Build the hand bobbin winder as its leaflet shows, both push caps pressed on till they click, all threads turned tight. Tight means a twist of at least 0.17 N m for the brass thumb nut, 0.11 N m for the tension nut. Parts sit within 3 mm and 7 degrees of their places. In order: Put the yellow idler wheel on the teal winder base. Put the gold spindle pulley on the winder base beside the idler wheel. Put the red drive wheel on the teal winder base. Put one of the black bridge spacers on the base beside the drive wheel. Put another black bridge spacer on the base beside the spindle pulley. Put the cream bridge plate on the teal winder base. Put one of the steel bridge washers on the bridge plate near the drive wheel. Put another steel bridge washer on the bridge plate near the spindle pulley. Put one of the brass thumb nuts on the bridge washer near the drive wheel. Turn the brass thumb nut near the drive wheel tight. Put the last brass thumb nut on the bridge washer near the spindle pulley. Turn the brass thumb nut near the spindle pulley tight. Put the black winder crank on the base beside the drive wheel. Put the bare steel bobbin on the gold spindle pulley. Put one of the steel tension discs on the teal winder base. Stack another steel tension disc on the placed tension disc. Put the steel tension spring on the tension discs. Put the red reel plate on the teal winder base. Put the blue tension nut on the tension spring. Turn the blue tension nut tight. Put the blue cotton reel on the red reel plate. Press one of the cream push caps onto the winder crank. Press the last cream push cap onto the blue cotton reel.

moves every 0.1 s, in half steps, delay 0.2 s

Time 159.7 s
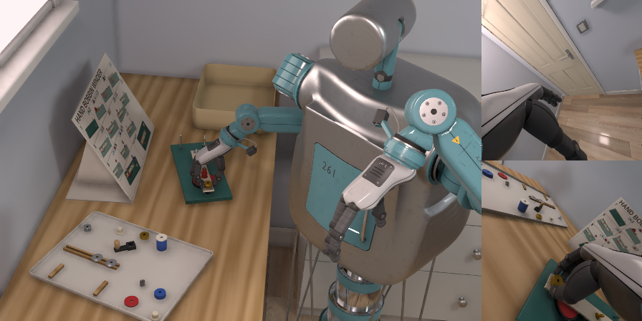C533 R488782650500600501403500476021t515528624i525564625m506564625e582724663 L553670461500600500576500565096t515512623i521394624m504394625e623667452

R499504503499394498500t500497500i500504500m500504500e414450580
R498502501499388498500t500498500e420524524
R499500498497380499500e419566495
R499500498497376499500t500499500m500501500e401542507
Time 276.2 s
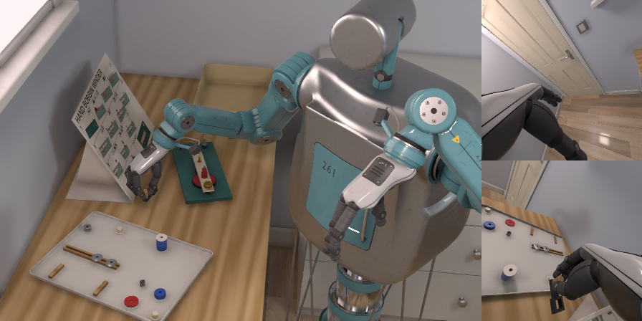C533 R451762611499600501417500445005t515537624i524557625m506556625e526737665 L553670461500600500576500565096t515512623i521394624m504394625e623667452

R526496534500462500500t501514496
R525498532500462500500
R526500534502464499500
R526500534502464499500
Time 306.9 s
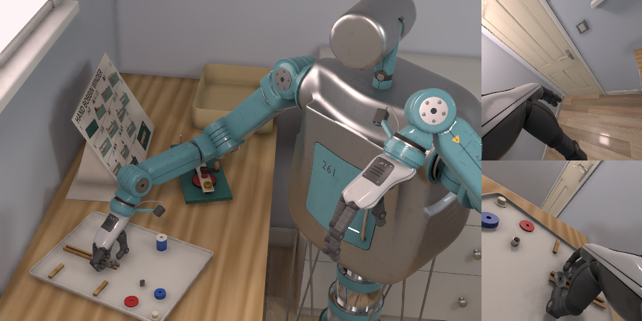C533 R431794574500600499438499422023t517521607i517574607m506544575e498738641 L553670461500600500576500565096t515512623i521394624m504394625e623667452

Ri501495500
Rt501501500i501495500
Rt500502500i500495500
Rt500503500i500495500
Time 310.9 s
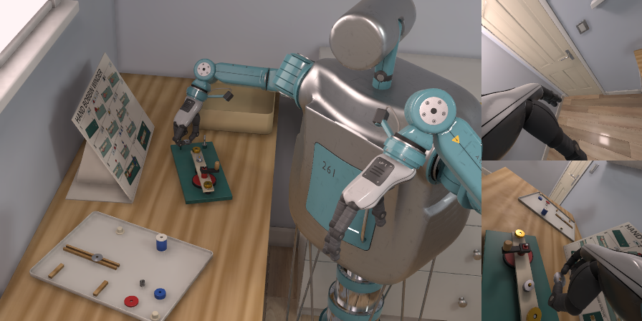C533 R472773690500600499438499421011t518528607i518564608m506544566e548716684 L553670461500600500576500565096t515512623i521394624m504394625e623667452

R530516586
R521520562
R511518535
R503510514
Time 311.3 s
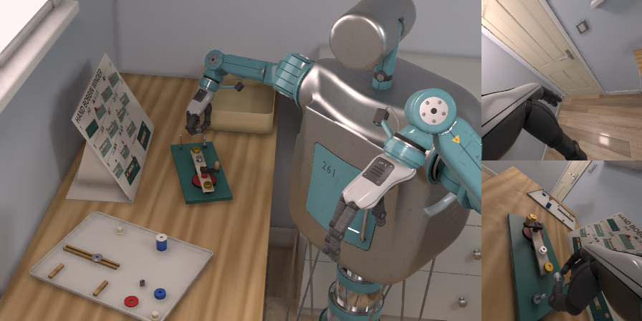C533 R479776710499600499438499421011t518528607i518564608m506544566e541714686 L553670461500600500576500565096t515512623i521394624m504394625e623667452

hold
hold
hold
hold
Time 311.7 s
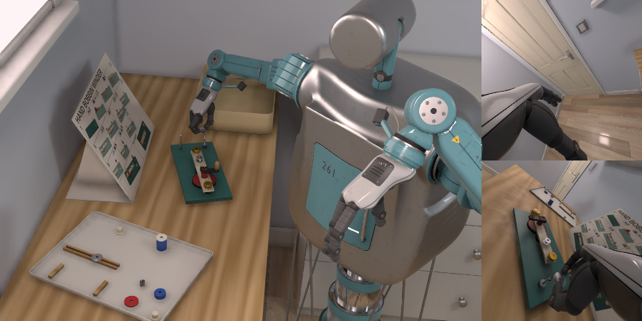C533 R480778713500600499438499421011t518528607i518564608m506544566e539713686 L553670461500600500576500565096t515512623i521394624m504394625e623667452

hold
R510508494499500494500
R517516490497500490500
R514514492496500493500
R505506497498500497500
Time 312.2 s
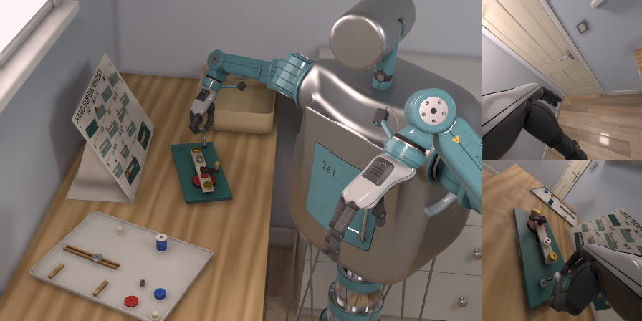C533 R481778712502600499438500421011t518528607i518564608m506544566e539714686 L553670461500600500576500565096t515512623i521394624m504394625e623667452

hold
hold
hold
hold
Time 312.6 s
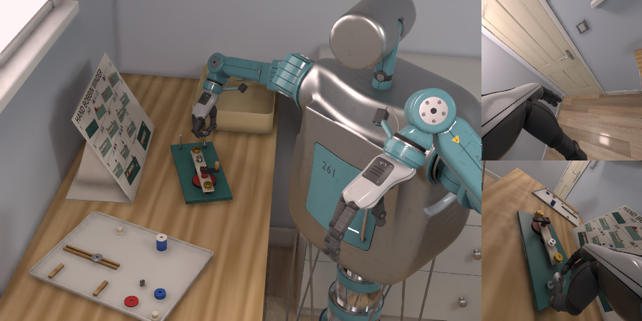C533 R483780711505600498438501421011t518528607i518564608m506544566e539714685 L553670461500600500576500565096t515512623i521394624m504394625e623667452

hold
R497502499
R496506497
R496514497
R499520498
R499524498
R500526500
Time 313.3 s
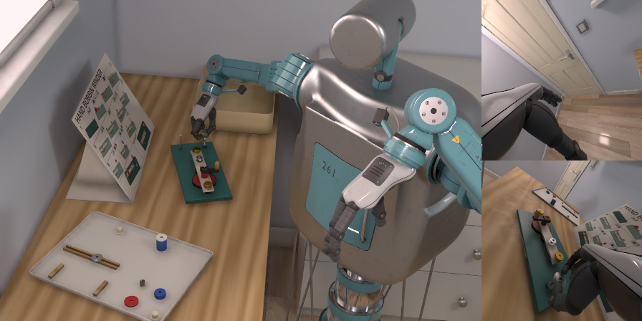C533 R482783711505600498438501421011t518528607i518564608m506544566e538715685 L553670461500600500576500565096t515512623i521394624m504394625e623667452

R500526500
R500534500
R500534500499500498500
hold
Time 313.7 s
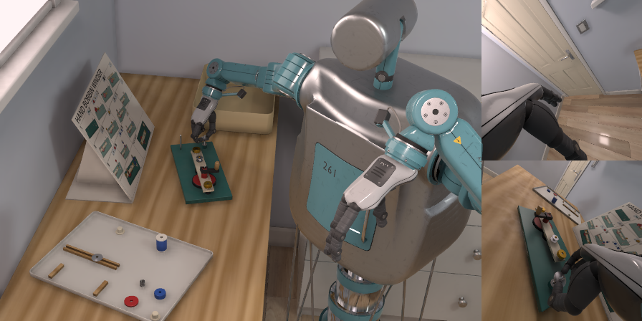C533 R482785711504600498438501421012t518528606i518565607m506544566e536716684 L553670461500600500576500565096t515512623i521394624m504394625e623667452

hold
hold
R502516499
R500500500
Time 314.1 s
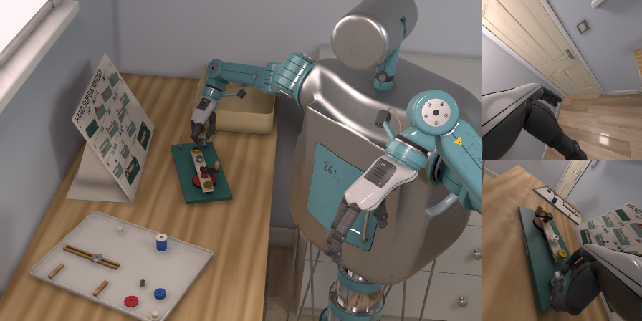C533 R482785711505600497439501421012t519528605i518565606m506544566e534716684 L554670461500600500576500565096t515512623i521394624m504394625e623667452

R492482502
R490468506
R491478505
hold
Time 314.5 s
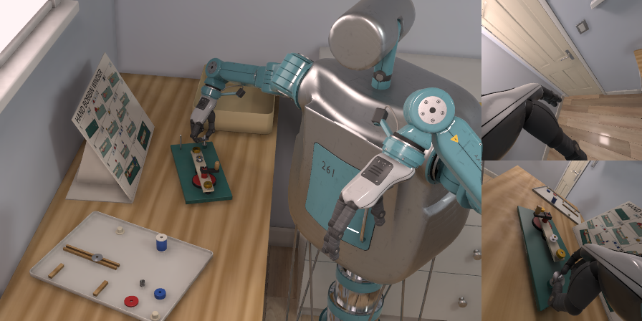C533 R481783712505600497438501421011t518528607i518564608m506544566e535715685 L553670461500600500576500565096t515512623i521394624m504394625e623667452

hold
hold
R498498501
hold
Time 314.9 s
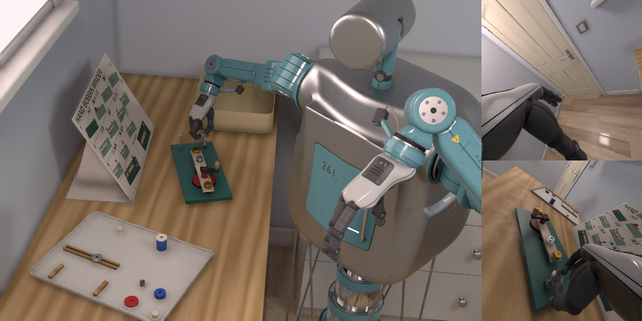C533 R481782712505600497438501421011t518528607i518563608m506544566e535714685 L553670461500600500576500565096t515512623i521394624m504394625e623667452

Ri500497499
hold
hold
hold
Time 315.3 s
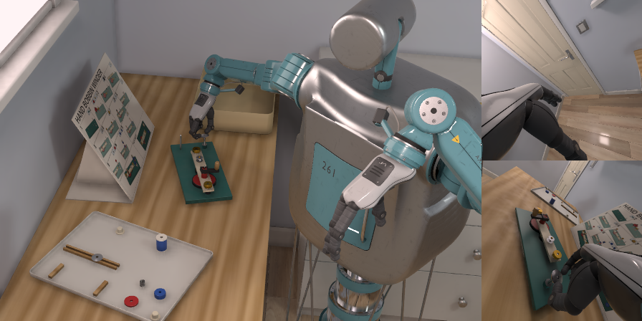C533 R481782712505600497438501421010t518528607i518563608m506544566e535714685 L553670461500600500576500565096t515512623i521394624m504394625e623667452

Rt499500499i500498499
Rm500500501
Rt500500499
Rm500500502
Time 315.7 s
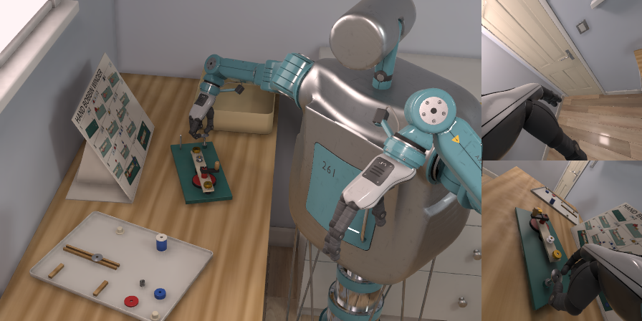C533 R480782712505600497438501421010t517528606i518562608m506544566e535714685 L553670461500600500576500565096t515512623i521394624m504394625e623667452

R500500500501500502500
R503498501505500509500
R504494500508500518500
R507490501511500524500
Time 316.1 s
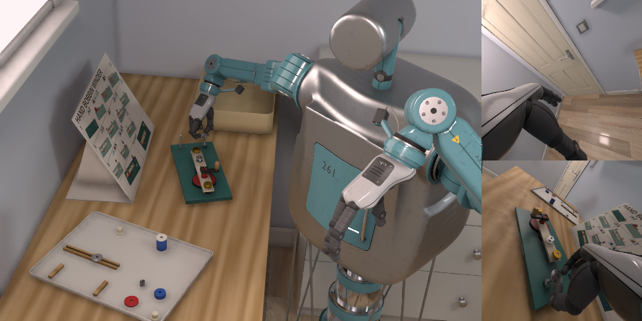C533 R480782712503600499438501421010t518528606i518562608m506544567e537715685 L553670461500600500576500565096t515512623i521394624m504394625e623667452

R507490501513500523500
R503494501509500516500
hold
hold
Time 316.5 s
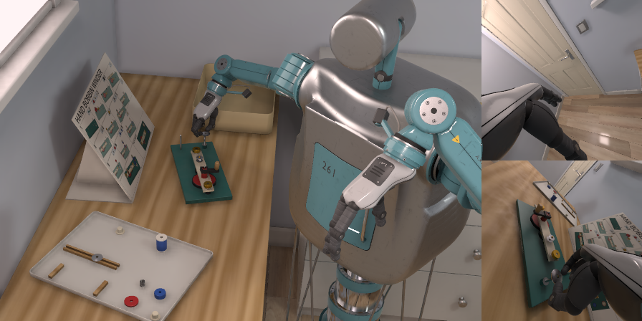C533 R481780712489599506439498421010t518528606i518562608m506544568e546717683 L553670461500600500576500565096t515512623i521394624m504394625e623667452

Rt500502499
hold
hold
hold
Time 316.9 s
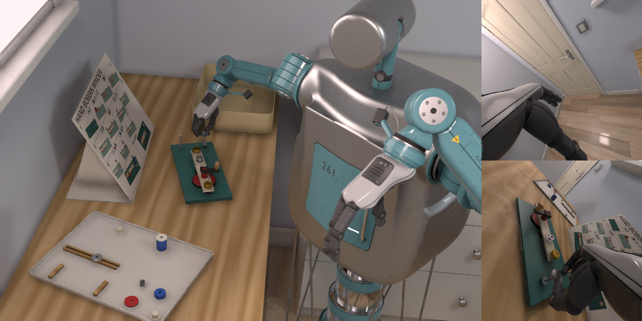C533 R481780713487599507439497421009t518529606i518563608m506544568e547718683 L553670461500600500576500565096t515512623i521394624m504394625e623667452

hold
hold
R499504498498500501500
R496508497
R497514499
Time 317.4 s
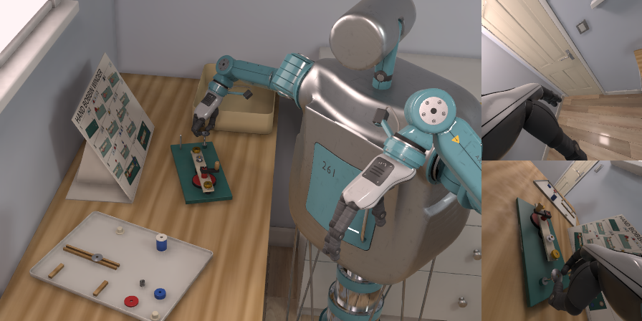C533 R481780712487599506439497421009t518529606i518563608m506544568e547718683 L553670461500600500576500565096t515512623i521394624m504394625e623667452

R498520501
R500526500
R499526498
R499528498
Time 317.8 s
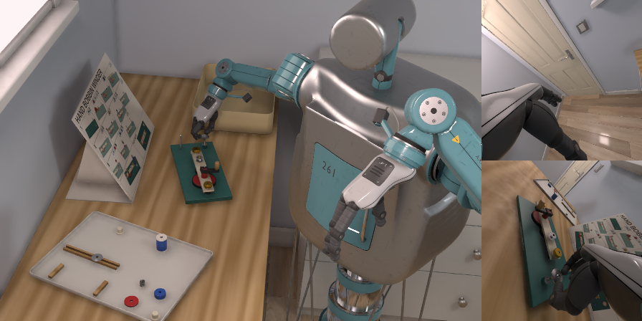C533 R480784712487599506439496421009t518529606i518563608m506544568e545719682 L553670461500600500576500565096t515512623i521394624m504394625e623667452

R502532499
R503534498499500498500t500501501i500496501
R503528496i501496500
Rt500502500i500497499m500500499
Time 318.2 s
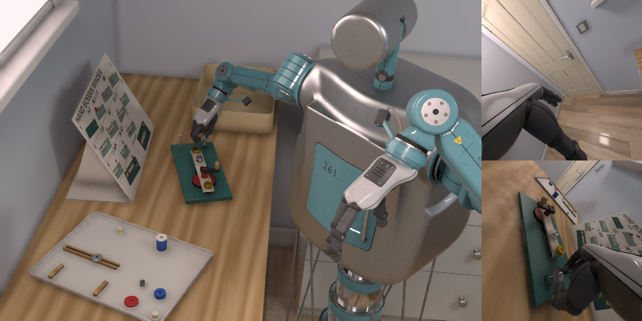C533 R481789713487599505439496421008t517530605i518561607m506544568e543721681 L553670461500600500576500565096t515512623i521394624m504394625e623667452

Rt500503499i500497499m500501498
hold
Rt500502500i500497500m500501498
Rt500501502i500500502m500499508
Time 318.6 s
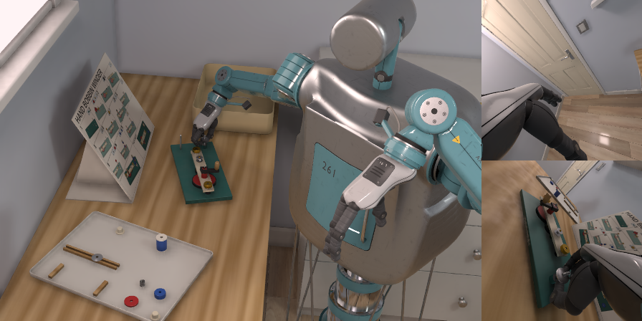C533 R480789712487599505439496421004t517532605i519558606m506544566e543721681 L553670461500600500576500565096t515512623i521394624m504394625e623667452

R501500502t500504502i500497502m500499509
Rt500504501i500496501
Rt500504500i500495500
Rt500504499i501496499
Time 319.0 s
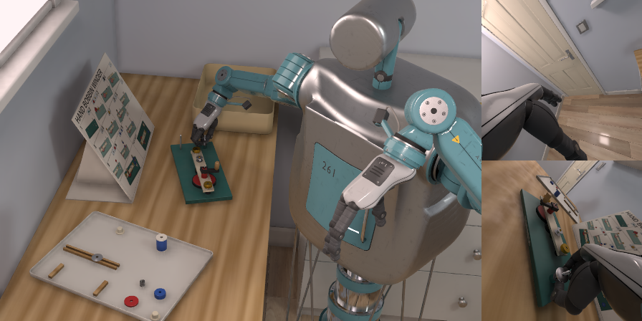C533 R480789712487599505439496421000t517535607i519556608m506543573e543721681 L553670461500600500576500565096t515512623i521394624m504394625e623667452

Rt500503500
Ri500499500
Rt500494500i498509499
Rt500487500i497517499
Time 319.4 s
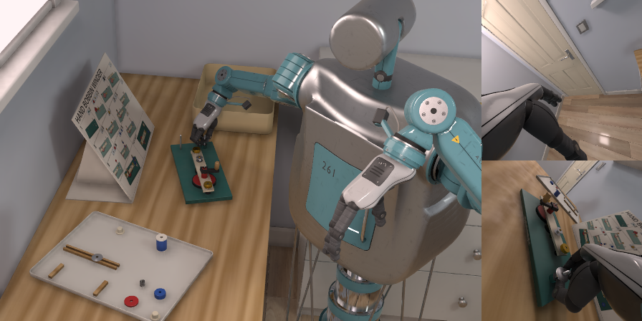C533 R480789712487599505439496421000t517539607i519553608m506544574e542721681 L553670461500600500576500565096t515512623i521394624m504394625e623667452

Rt500482500i498518499
Rt499489500
Rt499494500i499505500
hold
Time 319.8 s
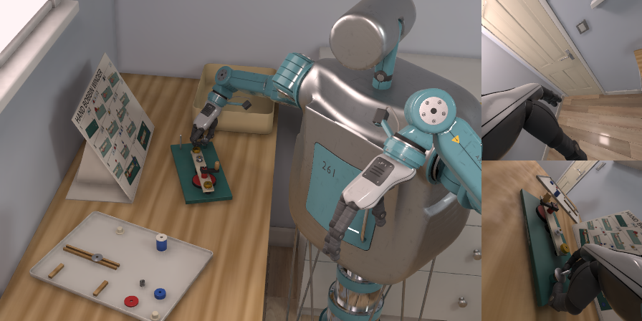C533 R480789712487599505439496421016t517525607i517569607m506544574e542721681 L553670461500600500576500565096t515512623i521394624m504394625e623667452

hold
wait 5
R499476498
R498450492e529480511
R490432474e541476512
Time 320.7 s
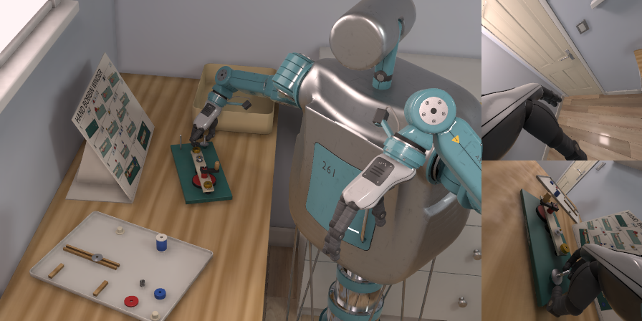C533 R480788712487599505439496421021t516522607i517572607m506544574e543721682 L553670461500600500576500565096t515512623i521394624m504394625e623667452

R479430454
R467448429499500498500
R460472412498500497500
R455490404496500497500
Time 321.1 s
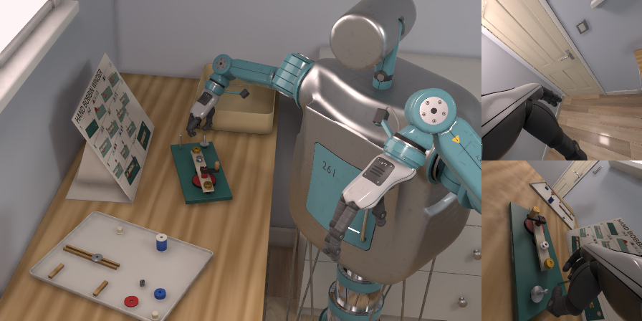C533 R476774703488599506439497421021t516522607i517572607m506544574e551717683 L553670461500600500576500565096t515512623i521394624m504394625e623667452

R454496402496500497500
R453498400
R453500400497500499500
R454500402497500499500
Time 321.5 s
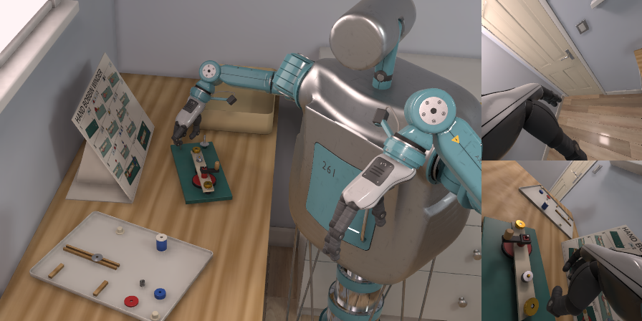C533 R467773683490599505438498421021t516522607i517572607m506544574e551719681 L553670461500600500576500565096t515512623i521394624m504394625e623667452

R454500402498500497500t500499500e466506501
R454500402
R454500402497498499500
R454498402497498499500
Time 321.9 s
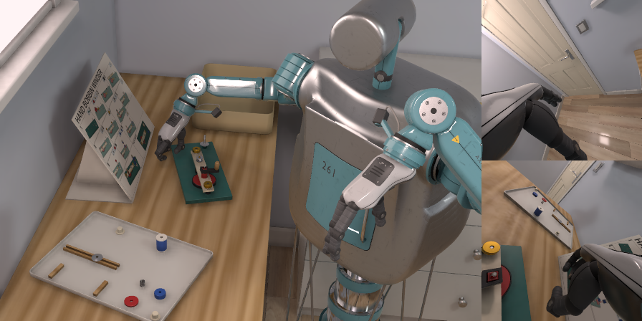C533 R457773662492600504438499421021t517522607i517572607m506544574e544721681 L553670461500600500576500565096t515512623i521394624m504394625e623667452

R456498401498500497500i500501501
R454498402
R453500400497500499500i500501500
R454502402497500499500
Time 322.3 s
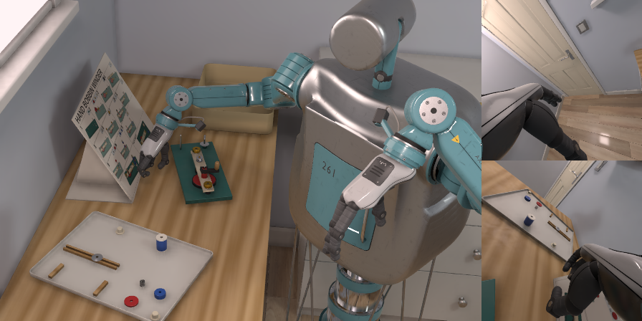C533 R448773641494600503438499421022t517521607i517572608m506544574e531724679 L553670461500600500576500565096t515512623i521394624m504394625e622667452

R454504402498500497500t500499500
R456510401
R456514401497500499500
R455520404497500499500
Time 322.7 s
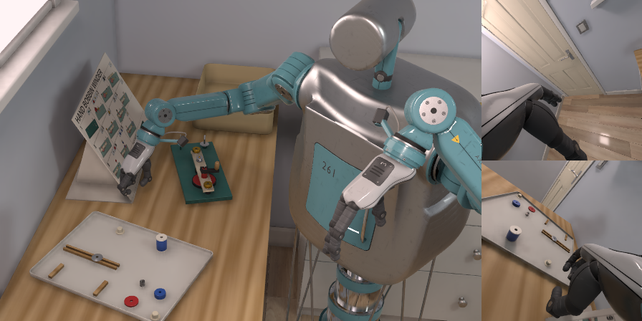C533 R438774620496600502438500421023t517521607i517573608m506544574e515726673 L553670461500600500576500565096t515512623i521394624m504394625e623667452

R456524405
R456528405499500498500
R458530404498500497500
R459528406
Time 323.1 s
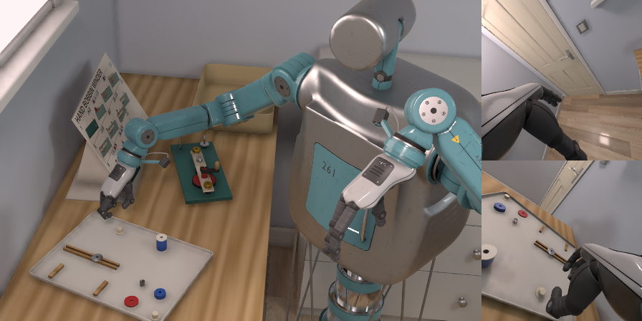C533 R430778602497600502438500421023t517521607i517573608m506544574e505728664 L553670461500600500576500565096t515512623i521394624m504394625e622667452

R463528413497498499500
R471528432497498499500
R482528455
R492518477
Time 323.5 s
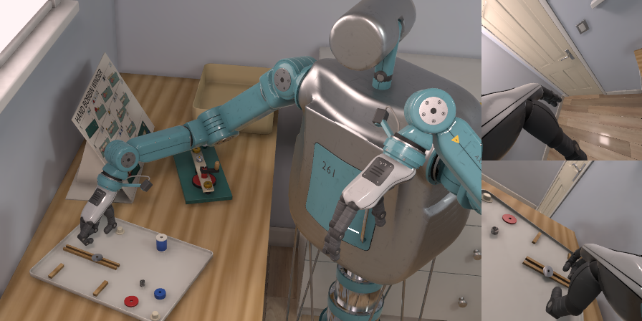C533 R421785582500600500439500421023t517521607i517573608m506544574e493733643 L553670461500600500576500565096t515512623i521394624m504394625e622667452

R498508492
hold
hold
hold
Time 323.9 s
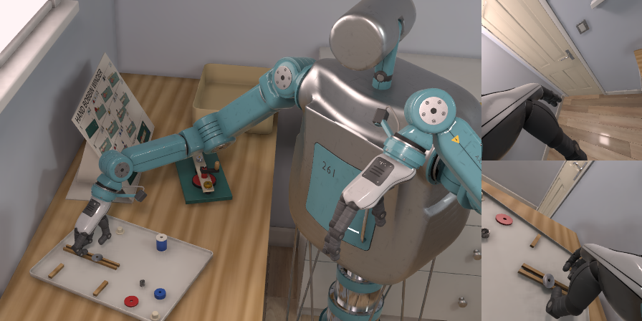C533 R419787579500600500439500421023t517521607i517573608m506544574e492734639 L553670461500600500576500565096t515512623i521394624m504394625e622667452

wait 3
R507512496
R514524492499500498500
R512532493
R504530495
